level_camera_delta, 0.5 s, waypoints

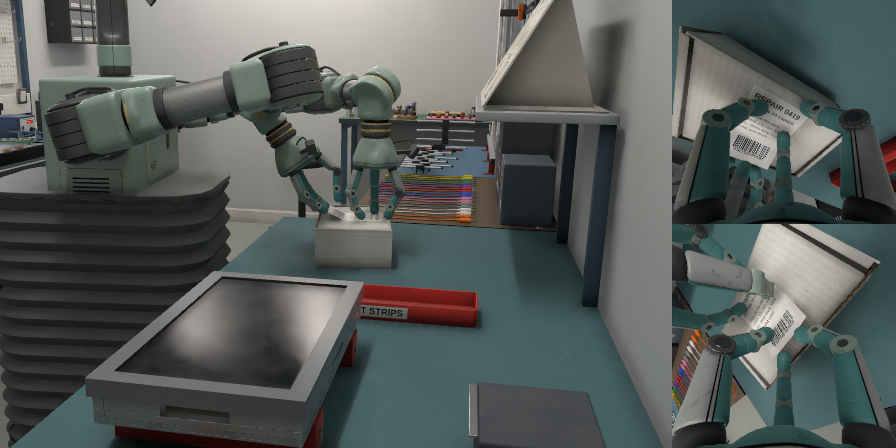R -14 299 1394, 57 82 -4, -82 57 1, 28, tips 0 -22 146, 19 11 146, -19 11 146. L 82 311 1375, 1 100 0, 85 -1 -53, 43, tips 0 29 147, 25 -14 147, -25 -15 147. Base. Camera 404, 0 24 97, 100 -1 0

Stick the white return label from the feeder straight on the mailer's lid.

R499500501500500500500t500500500i501501500m500500500 L500512501500500501506t500505501i503496502m500501500 B500500500
